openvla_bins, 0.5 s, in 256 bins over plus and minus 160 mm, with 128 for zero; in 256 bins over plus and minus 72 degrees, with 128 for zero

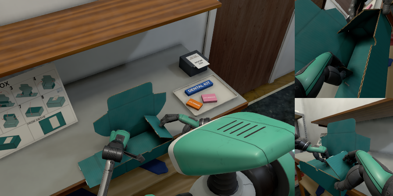R 88 148 1303, -75 60 27, -59 -80 14, 76, tips 15 2 125, 22 91 126, 3 94 124, -12 92 122, -27 91 108. L -104 204 1319, -10 46 88, -24 85 -47, 0, tips 10 -46 119, 16 -56 124, 7 -46 63, -10 -43 56, -22 -42 51. Base. Camera 1110, -1 -71 -70

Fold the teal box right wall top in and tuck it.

124 131 129 135 140 112 146 128 132 128 128 124 128 127 125 128 128 123 128 128 123 129 128 128 128 128 128 128 0 128 128 128 128 128 128 128 128 128 128 128 128 128 128 128 128 128 128
